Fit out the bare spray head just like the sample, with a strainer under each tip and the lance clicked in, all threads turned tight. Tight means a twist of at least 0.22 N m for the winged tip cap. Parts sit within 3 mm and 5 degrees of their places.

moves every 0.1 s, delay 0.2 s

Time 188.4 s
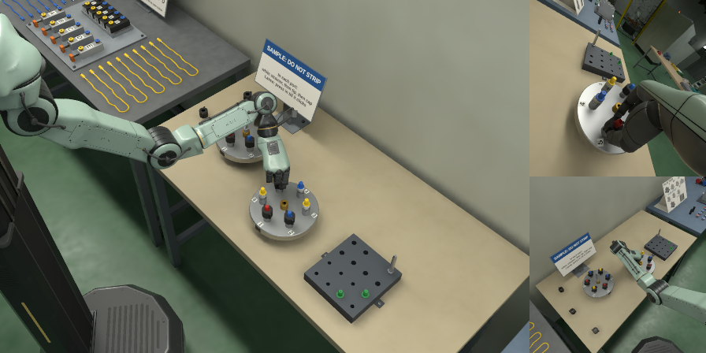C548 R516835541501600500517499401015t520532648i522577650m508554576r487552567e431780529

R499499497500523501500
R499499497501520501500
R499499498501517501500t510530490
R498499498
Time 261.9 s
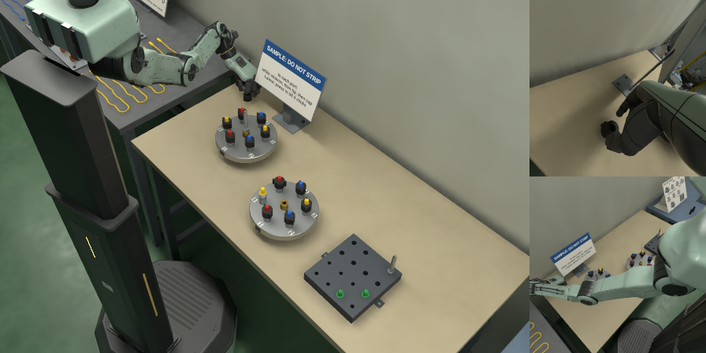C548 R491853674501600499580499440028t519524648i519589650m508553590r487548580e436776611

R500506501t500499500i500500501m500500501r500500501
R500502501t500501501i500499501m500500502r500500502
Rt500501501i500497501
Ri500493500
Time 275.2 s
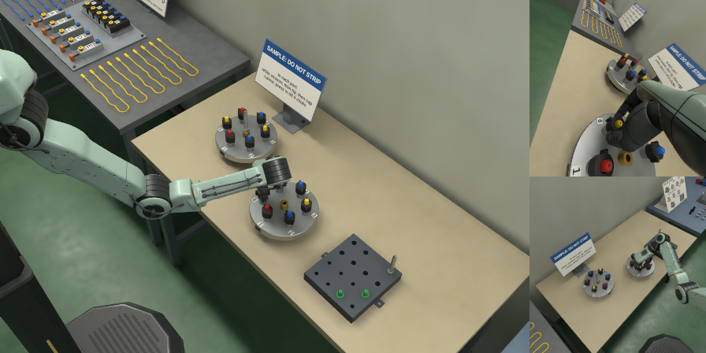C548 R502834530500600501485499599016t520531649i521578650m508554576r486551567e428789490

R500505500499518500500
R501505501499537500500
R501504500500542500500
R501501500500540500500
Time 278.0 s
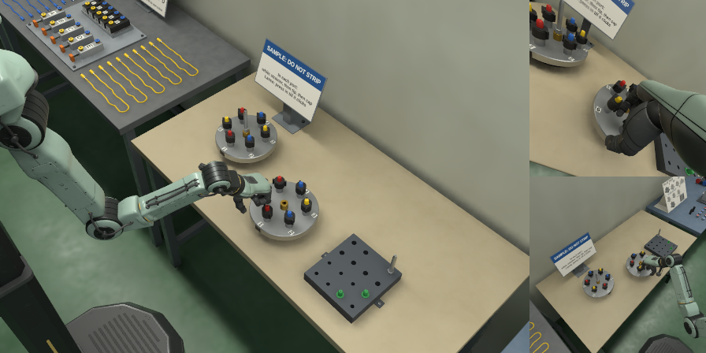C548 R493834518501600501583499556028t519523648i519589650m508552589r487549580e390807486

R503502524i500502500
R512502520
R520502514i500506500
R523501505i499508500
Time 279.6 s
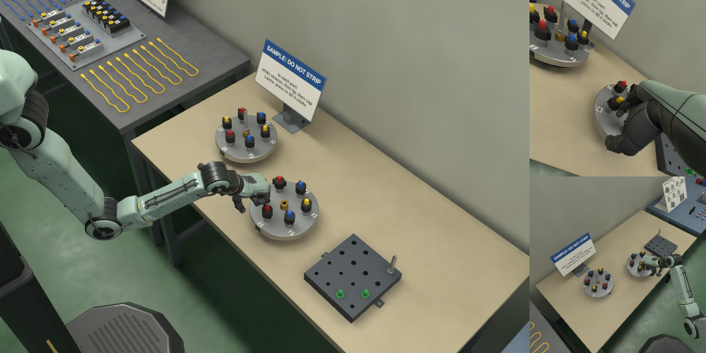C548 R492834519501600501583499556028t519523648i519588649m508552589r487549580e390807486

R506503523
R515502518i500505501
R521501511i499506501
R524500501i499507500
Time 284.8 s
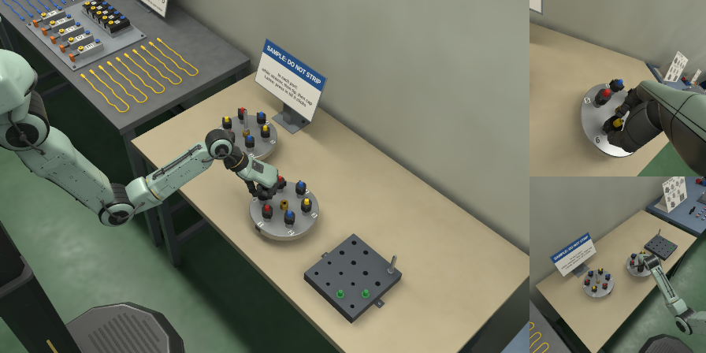C548 R503835529500600501599500484014t518532648i521577650m508552582r487549573e397804496

R501499500499526500500
R501499500500526500500t505530490m500501497r500501497
R501499500500526500500
R501499500499526500500
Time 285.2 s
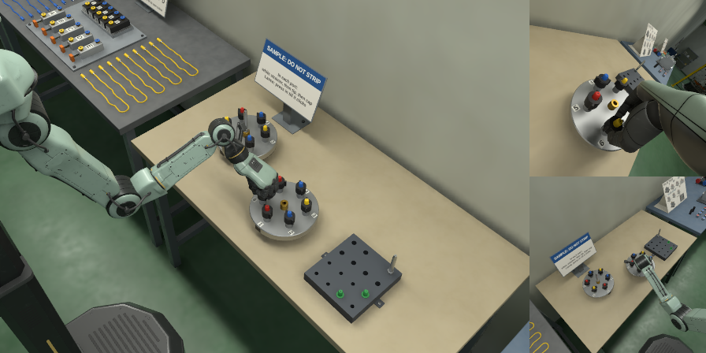C548 R502835529500600500585500447014t518532648i521577650m509553577r487550570e401802501

R501499500499525500500t506530490m500501499r500501499
R501499500500526501500
R502499500500526501500
R502499499500526500500
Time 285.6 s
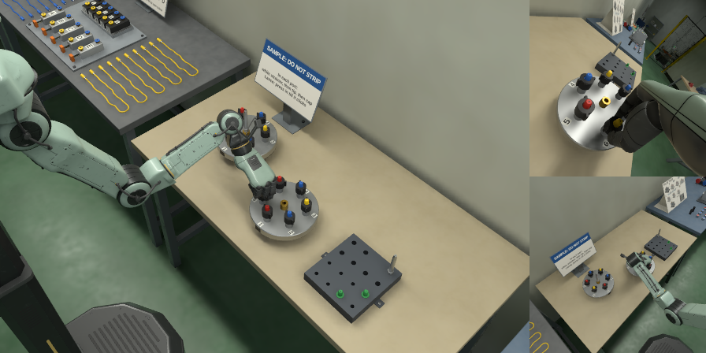C548 R502835529501600500558500418015t518532648i521577650m509554576r486551568e408798507

R502499499500526500500
R502499499499523501500
R502498499499513501500
R502498499500504500500t508531490i505473490
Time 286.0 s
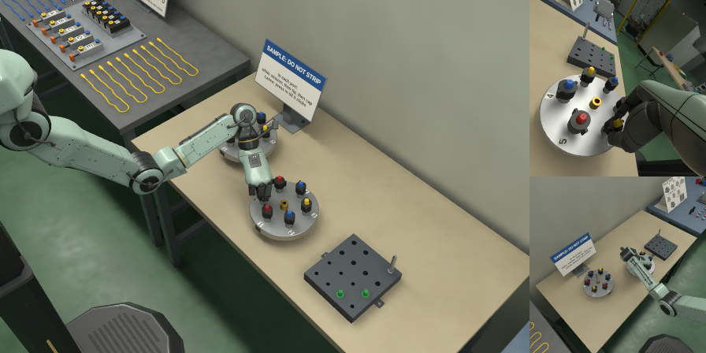C548 R502835529501600500522500402015t517531648i521576650m509554575r486551567e417791513

hold
hold
R500500500
R501500500
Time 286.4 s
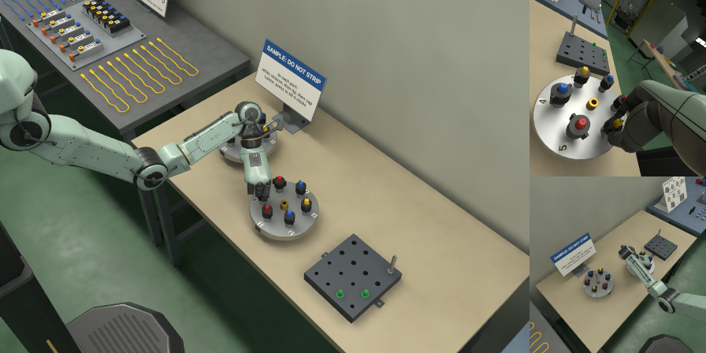C548 R502835529500600500514500401015t518531648i522576650m509554575r486551567e420788515

hold
Rt508531490
Rt506524493i502479493
Rt502508498i500493498
Rt499500500i501500500
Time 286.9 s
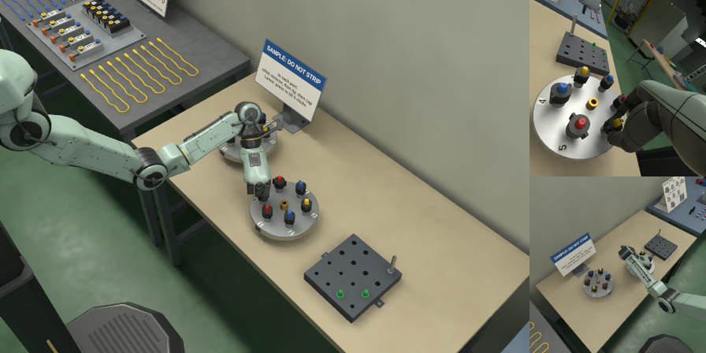C548 R501835529500600500514500401015t518532648i522577650m509554575r486551567e420788515

Rt500499500i501501500
hold
Rt501500500i500501500
Rt501498500i499503500
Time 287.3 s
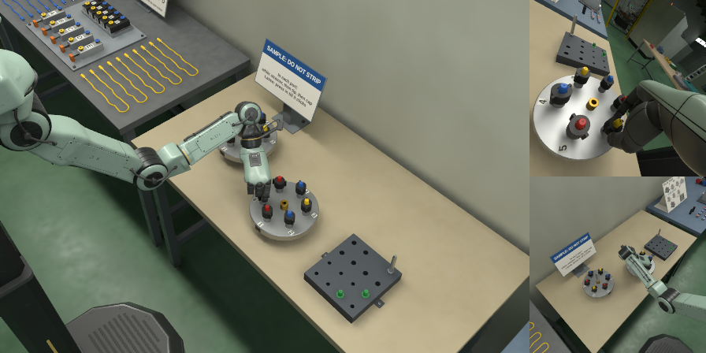C548 R502835529501600500514500401018t517529649i522578650m509554575r486551567e420788515

Rt502495500i499507500m500499504r500499503
Rt502491500i498510500m500498508r500497507
Rt501494500i498509500m500498509r500497508
Rt501497500m499499508r500498507
Ri499505500m499500506r500500505
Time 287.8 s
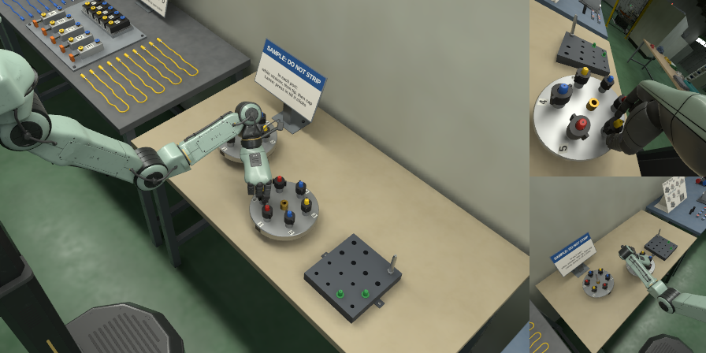C548 R502835529500600500514500401026t519524649i521585650m509553579r487550571e420788515

Ri499505500r500500504
Rm500501502
Ri498505500
Rm500500501
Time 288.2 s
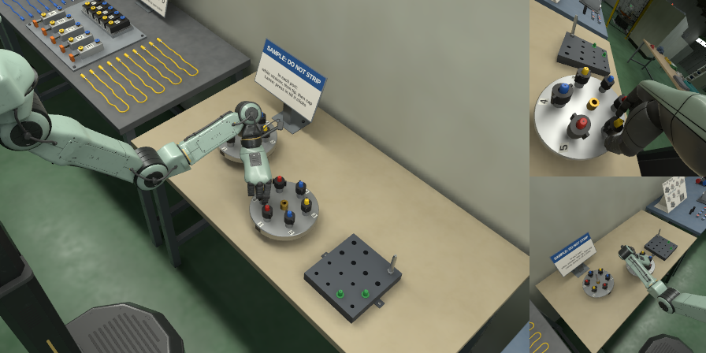C548 R502835529500600500515500401030t519521649i520588650m508552588r487548579e420788515

Rm500500501
Ri499505500
hold
R500501498500498500500
R501501498501484500500
R502500498501468501500
R502500497500461500500
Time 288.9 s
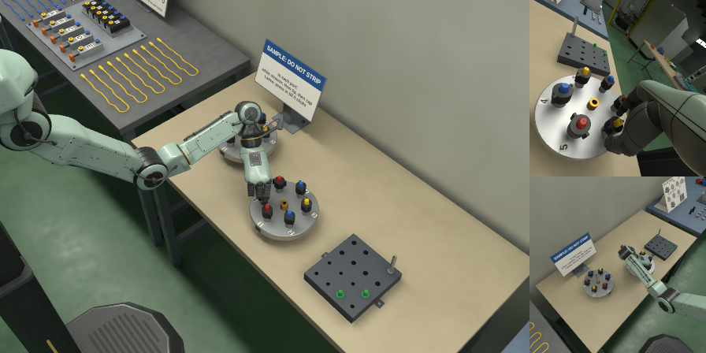C548 R502835529500600499516499401031t519521649i519590650m508552589r487548580e420788515

R501499498500460499500i501498500
R500500500500459499500i501497500
R500500501500460499500i501497500
R500500500501462500500i500498500
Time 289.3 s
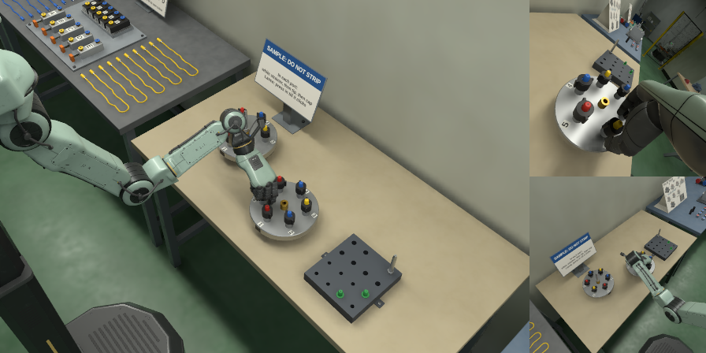C548 R503835529500600500564500423033t519521649i519594650m508552590r487548580e408798507

R500500500501462500500
R500500500501463499500
R500500500501465499500
R500499500501466499500
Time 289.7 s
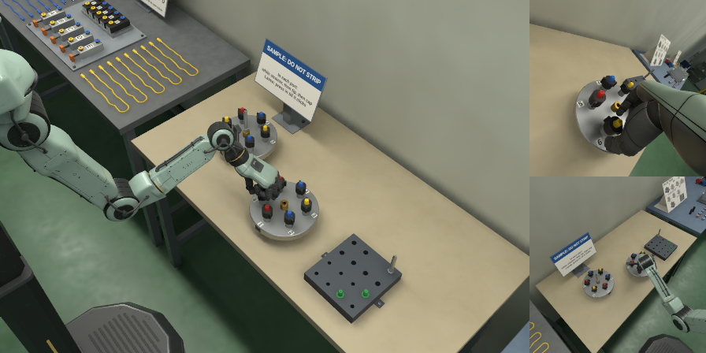C548 R503835529499600500596501473032t520521649i520591650m508552590r487548580e399803498

R501499500501467499500
R501499500501467500500
R501500500501467500500
R500500500501467500500
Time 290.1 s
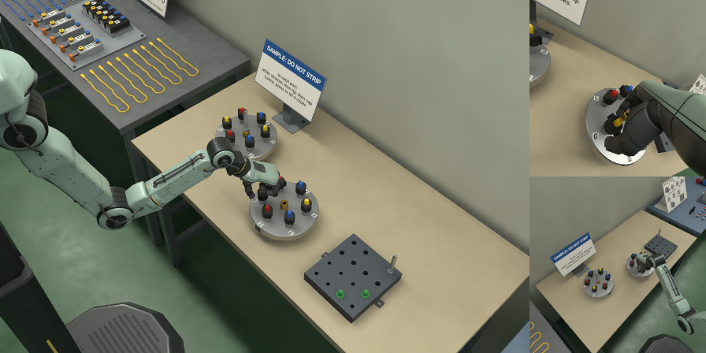C548 R503835529500600499597500525032t520521649i520591650m508552590r487548580e397805492

R500500500500466500500
R500499500500465500500
R500499500501463500500
R501499500501461501500
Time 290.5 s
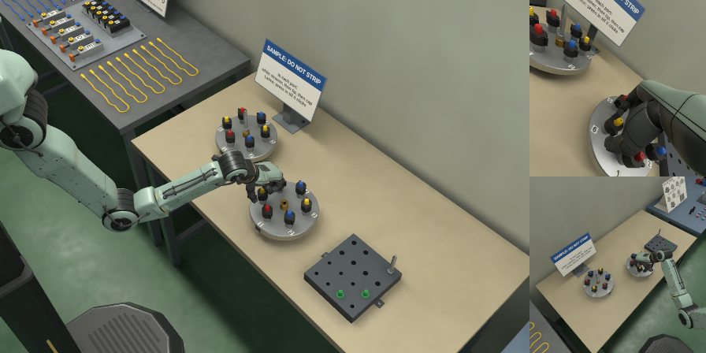C548 R503835529500600499572500569032t520521649i520591650m508552590r487548580e404803490

R501499500500460501500
R500499500500459501500
R500499500501462501500
R500499500501477500500t499500500
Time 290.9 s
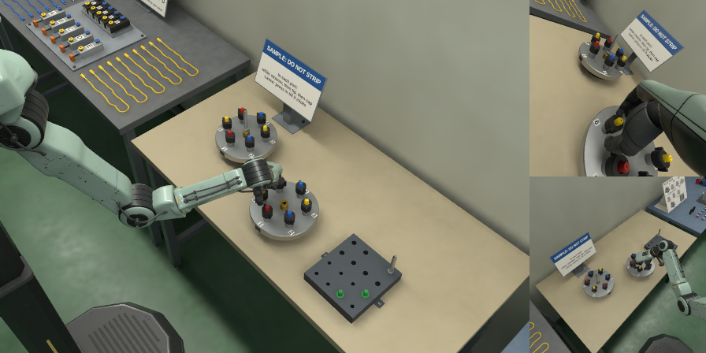C548 R503835529501600499522501598032t520521649i520591650m508552590r487548580e418796489

hold
R500500499500499501500t498498500
hold
Rt498497500
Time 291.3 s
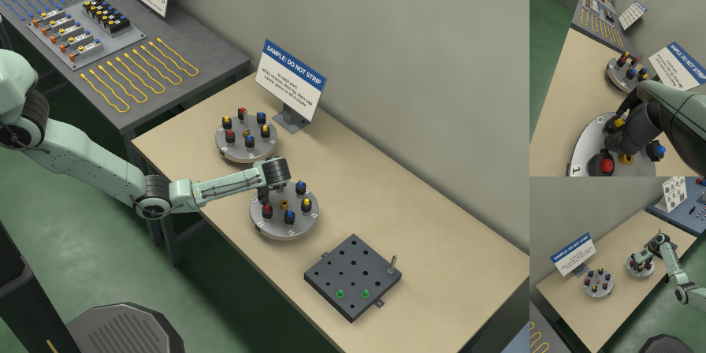C548 R503835530501600500486500599029t521523649i520591650m508552590r487548580e427789490

Rt499500500i500498500
Rt499504500i500495500
Rt500508500i501491500
Rt500511500i501489500
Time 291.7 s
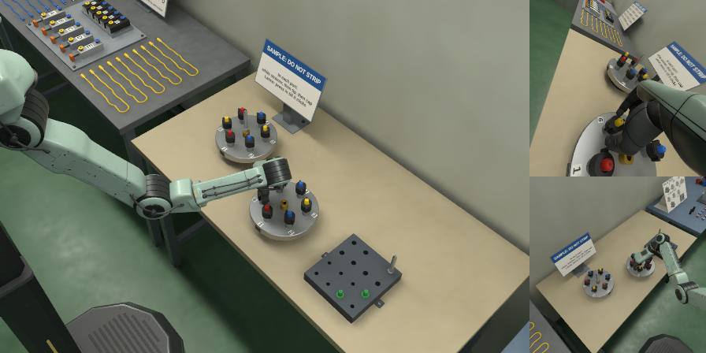C548 R503835530500600500486500599029t520524648i520591650m508552590r487548580e428789490

Rt500510500i501489500
Rt500499500i500499500
Rt501504498i501491497m500500498r500500499
Rt502516495i503481494m500500496r500500496
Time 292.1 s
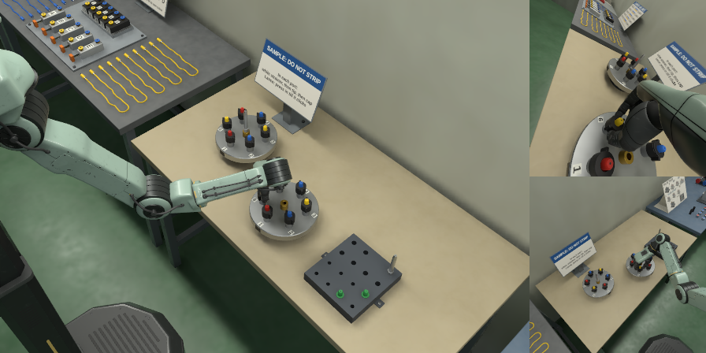C548 R503835529500600500486500599015t519533649i520582651m508552590r487548580e428789490

Rt503526491i505471490
R500499499i504473491m500500496r500500496
R500499499500502500500t503526492i504471490m500500496r500500497
R500499499500512500500t502525492m500500496r500500497
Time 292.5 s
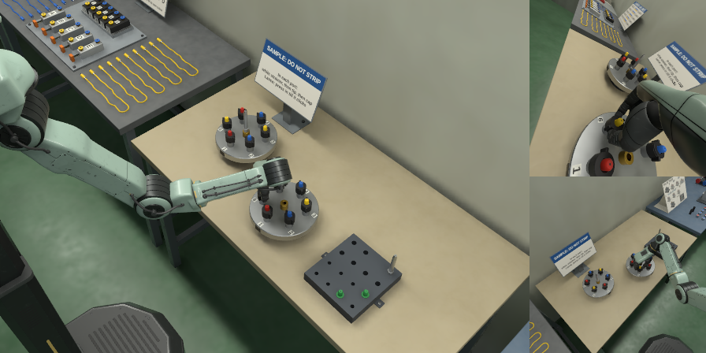C548 R503835530500600500486500599013t520535648i521581650m508553586r487548576e428789490

R500499499500522500500m500500496r500501497
R500499499500526499500m500500496r500501497
R500499499500526499500
R501499499500526500500t503526491m500500497r500501497
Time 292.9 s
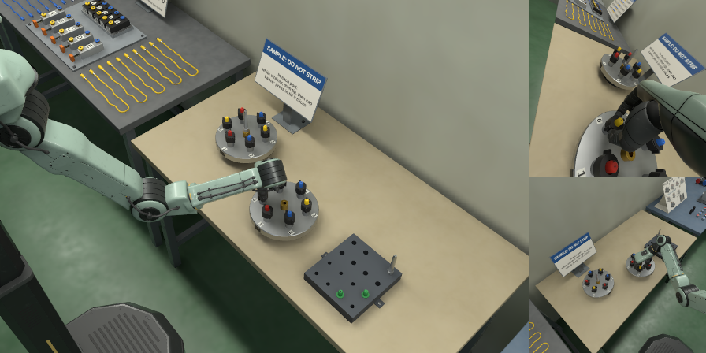C548 R503835530499600500503500600012t519535648i522580650m508553581r487548573e423792489

R501499499500526500500
R501499499500527499500t504526491m500501498r500501498
R501499499500527499500
R501499499500526500500m500501499r500502499
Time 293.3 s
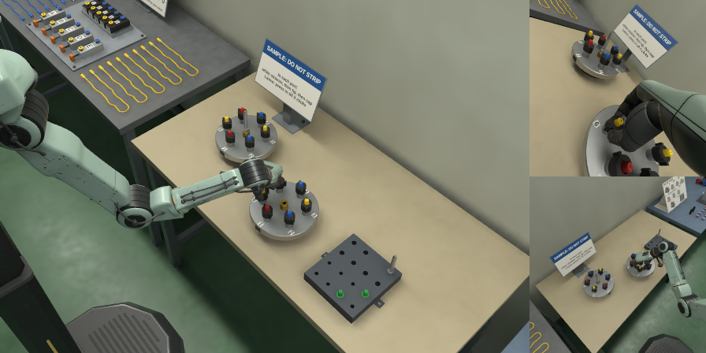C548 R503835529499600500542500591012t520535648i522580650m508553577r487550569e412799488

R501499499499525500500
R501499499499525499500
R501499499500526499500
R501499499500526500500
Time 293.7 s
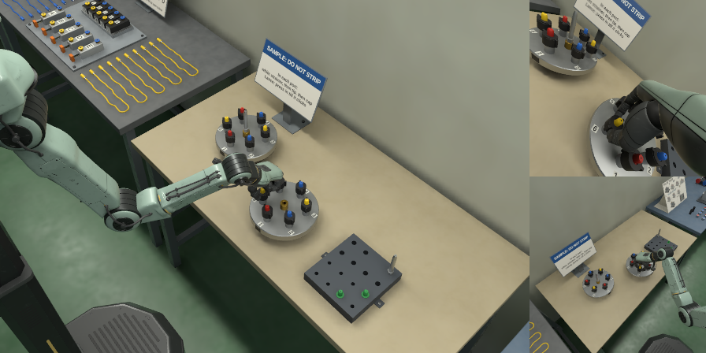C548 R503835529499600500574500567013t521534648i522580650m508554576r487552568e403803490

R501499499499526500500
R501499499499526499500
R501499499500526499500
R501499499500526500500
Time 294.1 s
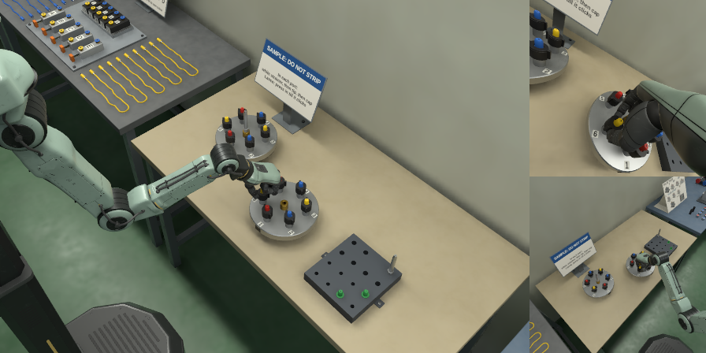C548 R502835529499600500594500533014t521534648i522579650m508554576r487552568e398805492

R501499499499526500500
R501499499499526500500
R501499498499526500500i503474491
R501499498499526500500
